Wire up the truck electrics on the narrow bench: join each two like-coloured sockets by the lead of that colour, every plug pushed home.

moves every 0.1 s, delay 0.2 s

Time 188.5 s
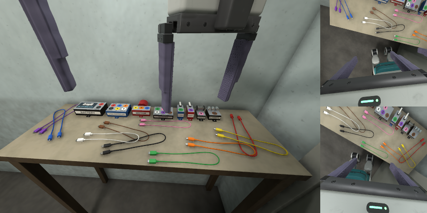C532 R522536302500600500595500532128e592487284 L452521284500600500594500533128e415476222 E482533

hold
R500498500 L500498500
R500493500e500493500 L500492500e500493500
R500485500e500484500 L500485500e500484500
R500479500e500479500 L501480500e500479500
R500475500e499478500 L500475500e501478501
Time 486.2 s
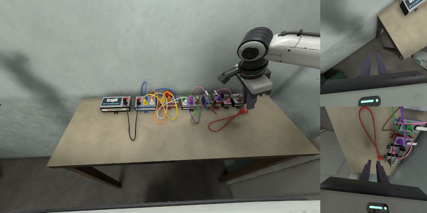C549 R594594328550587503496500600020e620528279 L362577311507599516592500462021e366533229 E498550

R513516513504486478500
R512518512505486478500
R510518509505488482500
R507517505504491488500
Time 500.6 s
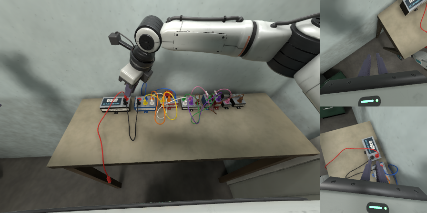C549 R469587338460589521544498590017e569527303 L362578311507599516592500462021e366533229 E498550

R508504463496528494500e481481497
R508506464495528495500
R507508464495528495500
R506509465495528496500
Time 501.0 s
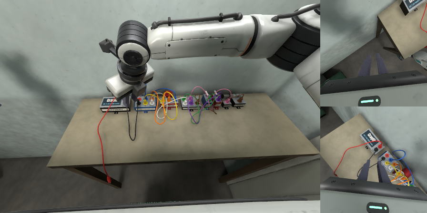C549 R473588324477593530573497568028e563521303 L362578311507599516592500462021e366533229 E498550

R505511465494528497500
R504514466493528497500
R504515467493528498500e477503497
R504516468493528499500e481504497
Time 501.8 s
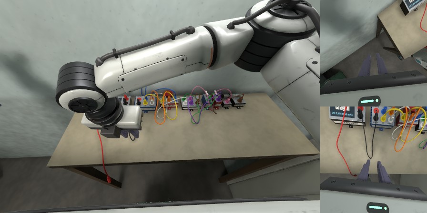C549 R478599294508598518599494490028e544521300 L362578311507599516592500462021e366533229 E498550

R502511477495520501500
R501507487497511500500
R501502496499503500500
hold
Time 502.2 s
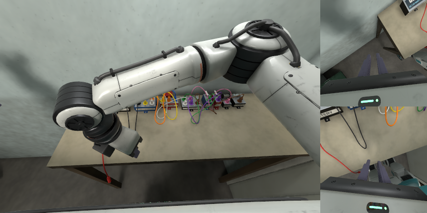C549 R479605282511599506589493456028e542528301 L362578311507598516592500462021e366533229 E498550

hold
B500500501
B500500508
B500500522
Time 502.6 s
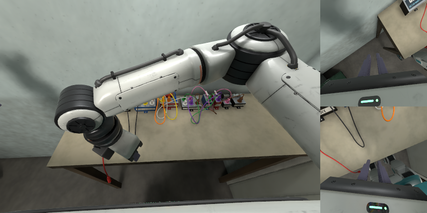C549 R479606281511599505588492453028e542528301 L362578311507599516592500462021e366533229 E498550

R499500500 L499500499 B500500537
B500500550
L499500499 B500500560
L499500499 B500500567
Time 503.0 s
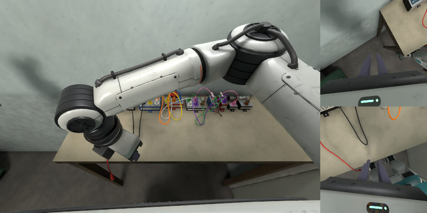C549 R479605281511599505588492453028e542528301 L362578311507599516592500462021e366533229 E498550

B500500570
B500500569
B500500565
R500500500 B500500557
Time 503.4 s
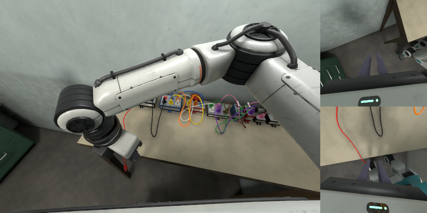C549 R479606281511599505588492453028e542528301 L362578311507598516593500462021e366533229 E498550

B500500546
B500500534
L501500501 B500500519
L502500501
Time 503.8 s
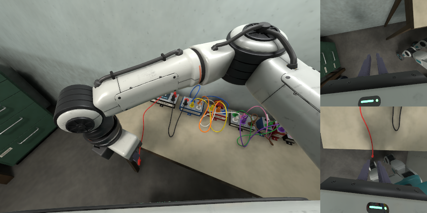C549 R479606281512599505588492453028e542528301 L362578311507598516593500462021e366533229 E498550

L502500502
R501500500
hold
R500500500
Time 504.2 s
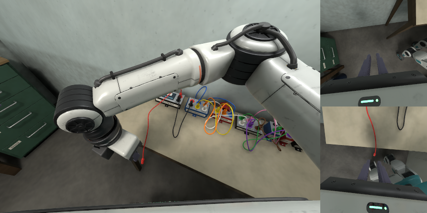C549 R479606281511599505588492453028e542528301 L362578311507598516592500462021e366533229 E498550

hold
hold
R503519501
R507537503500501500500
R508542503499502500500
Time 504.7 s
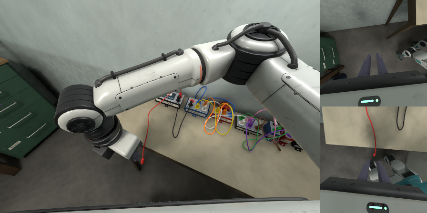C549 R479606281511599505588492453028e542528301 L362578311507599516592500462021e366533229 E498550

R506539503
R505533502
R504527501
R503522501
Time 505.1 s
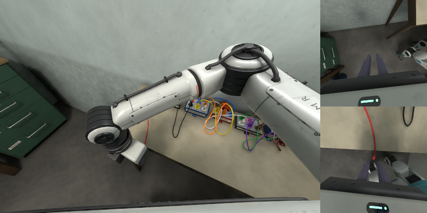C549 R482622282512599503587491452028e543537302 L362578311507599516592500462021e366533229 E498550

R502517501e498507499
R501509501e500500500
R500503500e500500500
hold
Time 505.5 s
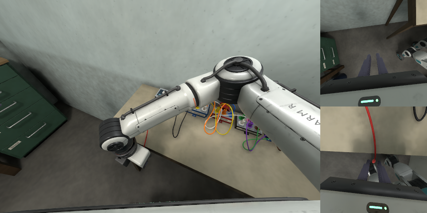C549 R483633282512599504587491452028e543543302 L362578311507598516592500462021e366533229 E498550

R500500500500500500472
hold
hold
hold
hold
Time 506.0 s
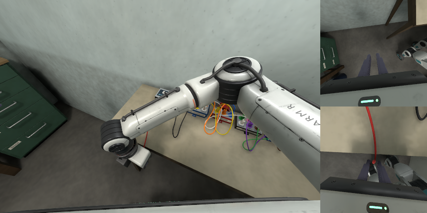C549 R483634282512599504587492452028e543543302 L362578311507599516592500462021e366533229 E498550

hold
hold
hold
R500491501
R501481502
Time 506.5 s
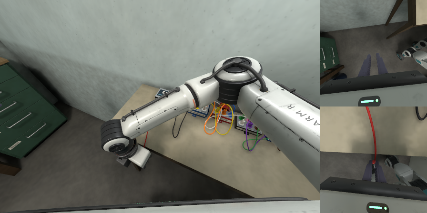C549 R483634282512599504587492452011e543543302 L362578311507599516592500462021e366533229 E498550

R503470503
R503461504
R503452505
R504447506e510470500
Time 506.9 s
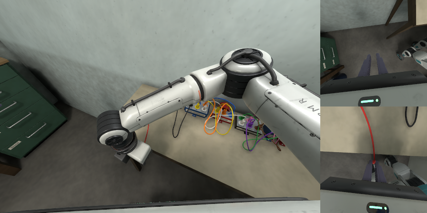C549 R484623284511599504587492452011e545539302 L362578311507598516592500462021e366533229 E498550

R504454505e509473499
R503465504e504481498
R501481502
hold
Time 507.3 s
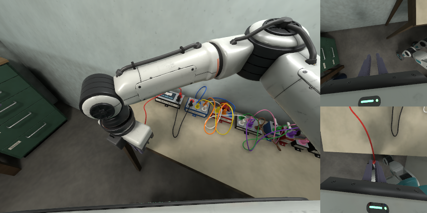C549 R486603286511599504587492452011e550527303 L362578311507598516592500462021e366533229 E498550

hold
hold
hold
R509498508502506499500
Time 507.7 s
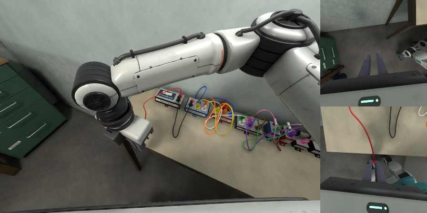C549 R486599286512599504587492452011e550524302 L362578311507598516592500462021e366533229 E498550

R519495518504513498500
R529492528506519497500
R537490535508524495500
R540489538508526494500
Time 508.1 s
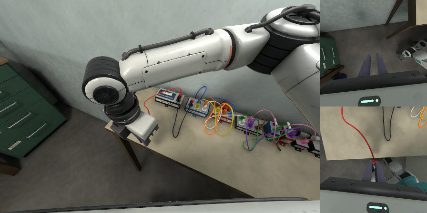C549 R491598291514599506580492440011e554523302 L362578311507598516592500462021e366533229 E498550

R541488538507526493500
R541488538507526492500
R541489539506526492500e513487496
R539490541505526491500e506481494
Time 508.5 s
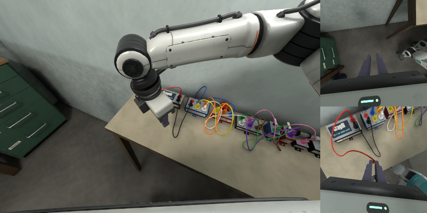C549 R509593308526596509550495414011e565519302 L362578311507598516592500462021e366533229 E498550

R538491543505526491500e498486496
R536493545504526490500e490490497
R534495546503525491500e483497500
R531500544502519493500
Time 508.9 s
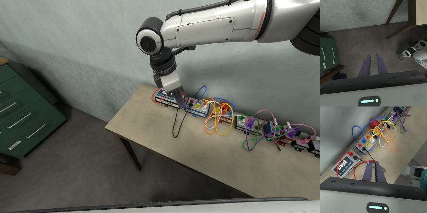C549 R526589327541591502511497401011e568513300 L362578311507598516592500462021e366533229 E498550

R528507539501512495500
R520519527501506497500
R509528514
R503526505
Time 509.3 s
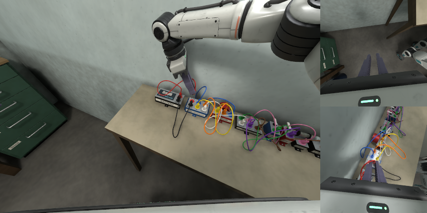C549 R539590345548587491484499401011e562516301 L362578311507599516592500462021e366533229 E498550

R500519501
R499510500
hold
hold
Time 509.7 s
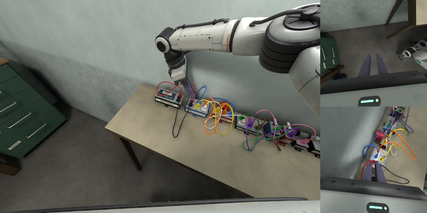C549 R541600347549587491484499401011e561523303 L362578311507598516592500462021e366533229 E498550

R500500500
hold
R500502500
R500506500499500500500
R500508500
R500507500
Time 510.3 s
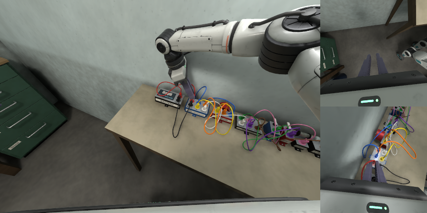C549 R540601347549587492484499401011e561523303 L362578311507599516592500462021e366533229 E498550

R500507499
R500508499
R500512500
R500516500
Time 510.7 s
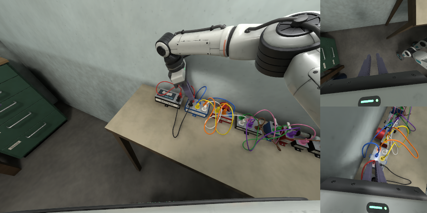C549 R541603347549587491484499401011e560525303 L362578311507598516592500462021e366533229 E498550

R500517500e500505500
R500516500
R500510500
R500504500
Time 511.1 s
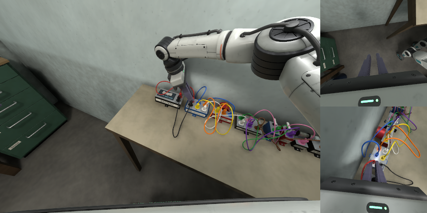C549 R541606347550586491484499401011e559527304 L362578311507598516592500462021e366533230 E498550

R500500500
R500499500
hold
hold
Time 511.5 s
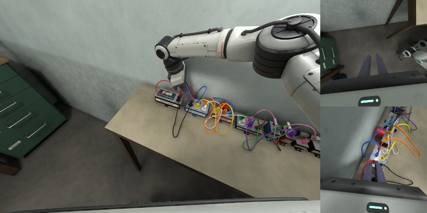C549 R541605347550586491484499401011e559526303 L362578311507599516592500462021e366533229 E498550

R500499500500500500510
R500499500500500500506
hold
hold
R499499500
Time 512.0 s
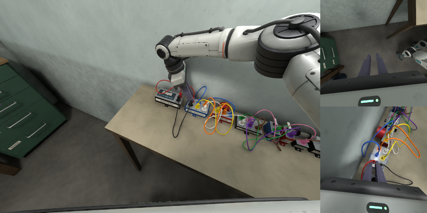C549 R541605347549587491484499401011e560526303 L362577311507599516592500462021e366533229 E498550

R496493500
R492484501
R488471502500498500500
R484461500500495501500
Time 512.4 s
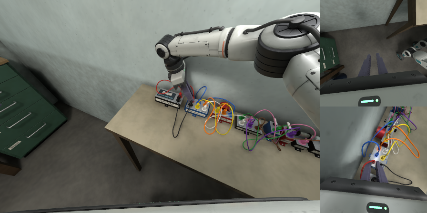C549 R540604347549587491484499401017e559525303 L362577311507599516592500462021e366533229 E498550

R479460485500489503500e504469493
R476467468500483504500e515464490
R472477458500481504500e515470490
R467487453500480505523e507478492
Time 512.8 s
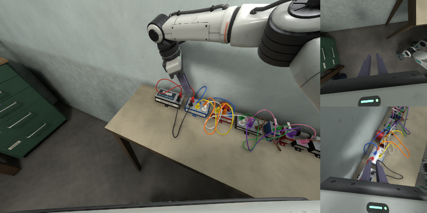C549 R533589345548588495493499400017e558517301 L362578311507599516592500462021e366533229 E498550

R463495453499480505500
R460499453498480505500
R459500454497479505500
R460500456497480504500
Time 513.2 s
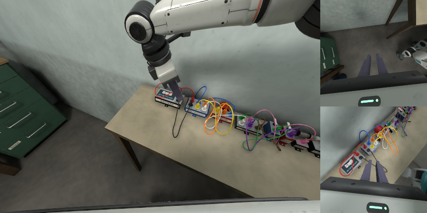C549 R519582325541591510523500403023e562506298 L362578311507599516592500462021e366533229 E498550

R466501463498484504500
R476501473498488503500
R487501485498493502500
hold
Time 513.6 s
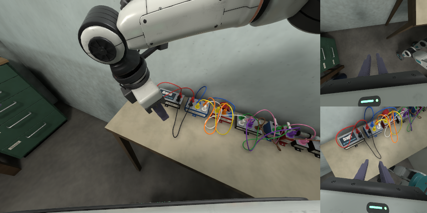C549 R502582307531593518551500414040e555504296 L362578311507599516592500462021e366533229 E498550

hold
hold
hold
hold
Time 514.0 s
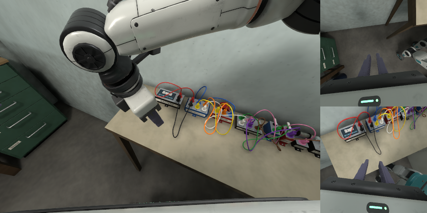C549 R499582303528594519556500417040e553504296 L362578311507599516592500462021e366533229 E498550

hold
hold
hold
hold
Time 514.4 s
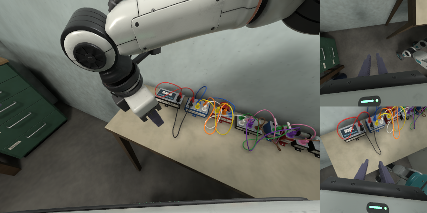C549 R499582303528594518556499417040e553504296 L362578311507599516592500462021e366533229 E498550

hold
hold
hold
hold
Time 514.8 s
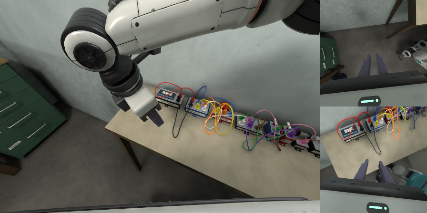C549 R499582303528594518556499417040e553504296 L362578311507599516592500462021e366533229 E498550

done
